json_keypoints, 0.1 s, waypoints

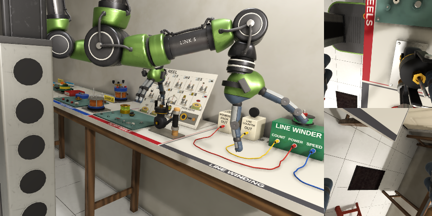R 235 -555 185, 19 -55 -82, 46 -68 56, 126, tips 0 -75 146, 12 74 147, -12 74 147. L 420 14 137, -21 0 -98, 98 0 -21, 126, tips 0 78 144, 12 -74 147, -12 -73 147. Base. Camera -328 -747 338, 72 67 -21, 69 -72 7
{"right": {"points": [213.1, -489.3, 282.8, 201.5, -504.9, 143.7, 269.2, -604.9, 226.0], "thumb": [0.0, -74.9, 145.6], "index": [11.5, 73.7, 146.7], "middle": [-11.5, 73.7, 146.7]}, "left": {"points": [444.9, 14.2, 254.7, 491.4, 13.9, 122.1, 348.5, 13.8, 152.5], "thumb": [0.0, 77.8, 144.3], "index": [11.5, -74.0, 146.7], "middle": [-11.5, -73.4, 146.9]}, "base": [0.0, 0.0, 0.000]}

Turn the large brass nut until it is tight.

{"right": {"points": [212.9, -489.9, 282.4, 200.8, -505.9, 143.4, 270.3, -604.8, 225.5], "index": [11.5, 73.6, 146.8], "middle": [-11.5, 73.6, 146.8]}, "left": {"points": [442.0, -1.0, 254.9, 489.3, -0.9, 122.6, 346.2, -1.4, 152.1], "thumb": [0.0, 76.2, 145.3], "index": [11.5, -74.3, 146.8], "middle": [-11.5, -73.8, 146.8]}, "base": [-0.1, 0.1, 0.001]}
